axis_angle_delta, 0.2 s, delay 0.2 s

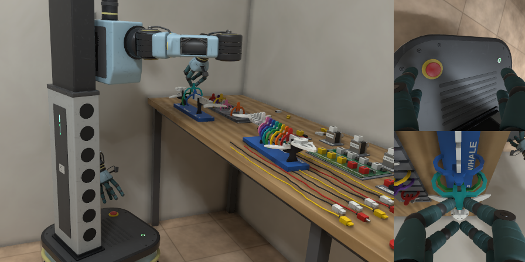R 431 -80 908, 19 54 -82, -94 33 0, 9, tips 18 -12 131, 19 13 131, -19 8 129, -19 -8 129. L 126 108 345, 19 -49 -85, -5 -87 49, 112, tips 19 66 131, 19 -66 131, -19 -66 131, -19 66 131. Base. Camera -764 -1355 1173, 67 69 -27, 73 -68 5

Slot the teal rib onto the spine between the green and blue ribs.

right position: 0.1 0.1 -0.9; rotation: -0.70 -0.38 0.60 0.8; gripper: 0.0; thumb: 0.0 0.4 -0.2; index: 0.0 -0.7 -0.3; middle: 0.0 0.0 -0.1; ring: 0.0 0.1 0.0
left position: 0.0 0.0 0.0
base: 0.0 0.0 0.0
